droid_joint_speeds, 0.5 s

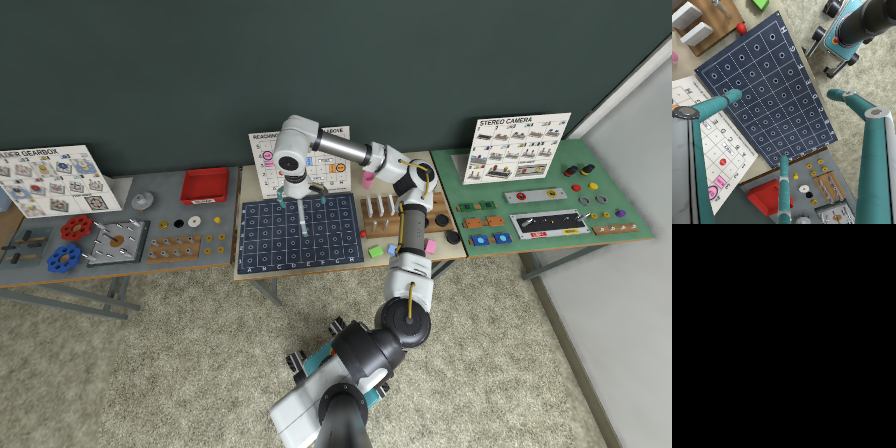R joints 96 52 -71 101 -84 111 140, 482 -215 278, 0 0 -100, -1 100 0, 144, tips 0 -78 200, 68 39 200, -68 39 200. Torso joints 347. Base. Head -36 62. Camera 65 -45 1033, 37 -27 -89, -59 -81 0

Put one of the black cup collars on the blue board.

[-0.06, 0.62, -0.07, 0.20, -0.02, -0.13, -0.50, 0.42, 0.000, 0.037, 0.000, -0.030, -0.018, 0.000, 0.030, -0.018, 0.000, -0.003, 0.000, 0.000, 0.000, 0.00, 0.00]
